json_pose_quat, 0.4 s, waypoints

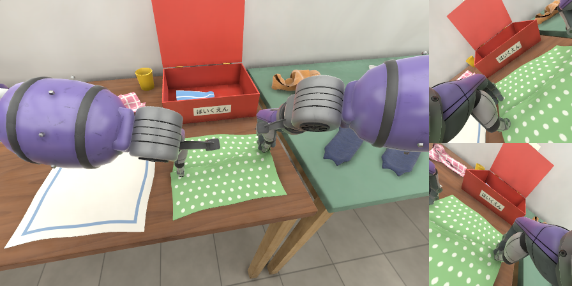R 560 -81 57, 0 0 -100, 96 27 0, 0, tips 14 38 125, 21 45 124, 3 49 126, -12 47 122. L 498 123 37, 0 0 -100, -96 -27 0, 42, tips 15 -18 124, 21 -75 125, 4 -75 125, -13 -76 122. Base. Head 6 46. Camera 193 8 433, 69 7 -72, 10 -100 0
{"right": {"position": [0.560, -0.081, 0.057], "rotation": [0.002, 0.605, 0.796, -0.001], "gripper": 0.000, "thumb": [0.014, 0.038, 0.125], "index": [0.021, 0.045, 0.124], "middle": [0.003, 0.049, 0.126], "ring": [-0.012, 0.047, 0.122]}, "left": {"position": [0.498, 0.123, 0.037], "rotation": [0.002, 0.796, -0.605, 0.001], "gripper": 0.042, "thumb": [0.015, -0.018, 0.124], "index": [0.021, -0.075, 0.125], "middle": [0.004, -0.075, 0.125], "ring": [-0.013, -0.076, 0.122]}, "base": [0.000, 0.000, 0.000], "head": [0.098, 0.800]}

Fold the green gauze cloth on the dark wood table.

{"right": {"thumb": [0.017, 0.054, 0.120], "index": [0.020, 0.039, 0.121], "middle": [0.005, 0.043, 0.124]}, "left": {"position": [0.497, 0.123, 0.027], "rotation": [0.002, 0.796, -0.605, 0.002], "gripper": 0.041, "thumb": [0.015, -0.019, 0.125], "index": [0.021, -0.074, 0.125], "ring": [-0.013, -0.075, 0.122]}}
